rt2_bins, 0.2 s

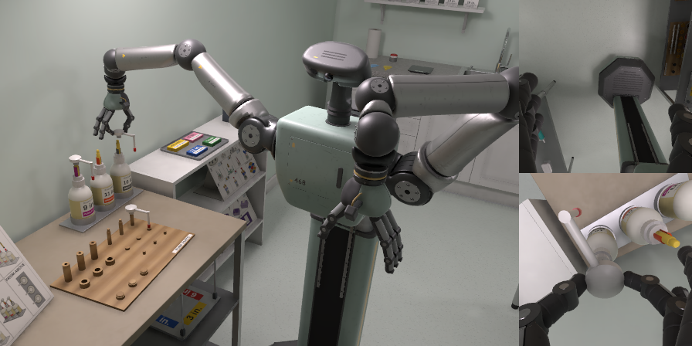R 106 -850 293, 4 0 -100, 97 -23 4, 33, tips 0 -27 144, 23 78 145, 0 24 146, -23 78 145. L 425 233 420, 0 0 -100, 0 -100 0, 126, tips 0 76 145, 23 -74 147, 0 -74 147, -23 -74 147. Base. Camera 1174 481 940, -75 -49 -44, -56 82 5

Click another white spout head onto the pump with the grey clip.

0 122 111 137 127 127 127 218 128 128 128 128 128 128 128 128 128 128 128 128 128 128 128 128 128 128 0 128 128 128 128 128 128 128 128 128 128 128 128 128 128 128
